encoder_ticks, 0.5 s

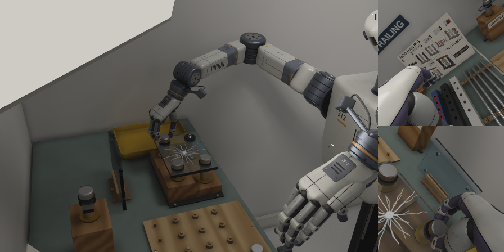R joints 119 75 -119 105 89 -51 13, 552 -368 925, 0 0 -100, 95 31 -1, 27, tips 15 25 124, 24 67 125, 7 68 125, -10 42 56, -22 42 51. L joints 106 68 -62 116 87 -101 46, 459 305 1137, 0 0 -100, -100 0 0, 96, tips 15 12 123, 21 -106 124, 4 -106 125, -13 -107 122, -28 -104 102. Torso joints 594. Base. Camera 798 692 1596, -26 -83 -50, -96 30 0
3398,2899,691,3245,3057,1470,2196,27,15,25,124,24,67,125,7,68,125,-10,42,56,-22,42,51,3255,2820,1344,3370,3036,898,2573,96,15,12,123,21,-106,124,4,-106,125,-13,-107,122,-28,-104,102,594,0,0,2048

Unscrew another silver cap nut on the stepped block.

3192,2807,908,2974,3483,1233,1332,12,17,41,120,23,61,123,6,61,123,-10,43,56,-21,42,51,3254,2821,1344,3369,3035,899,2572,96,15,12,123,21,-106,124,4,-106,125,-13,-107,122,-28,-104,102,595,0,0,2048
